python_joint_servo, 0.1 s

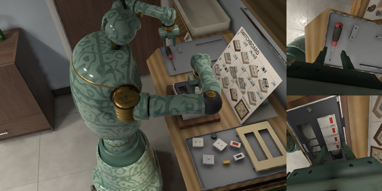R joints 99 18 -99 101 116 -97 25, 454 -32 97, 0 0 -100, 100 -4 0, 51. L joints 76 78 -72 120 116 -106 -15, 409 369 110, 0 0 -100, 100 -2 0, 44. Torso joints 268. Base. Camera 85 -1005 1242, 6 67 -74, 97 -21 -11
right.servo_j([1.731, 0.314, -1.733, 1.761, 2.029, -1.690, 0.439])
right.gripper.move(0.051)
left.servo_j([1.325, 1.355, -1.255, 2.101, 2.022, -1.846, -0.270])
left.gripper.move(0.044)
torso.move(0.268)
base.move(0.000, 0.000, 0.000)

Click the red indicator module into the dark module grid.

right.servo_j([1.773, 0.332, -1.723, 1.785, 2.074, -1.717, 0.434])
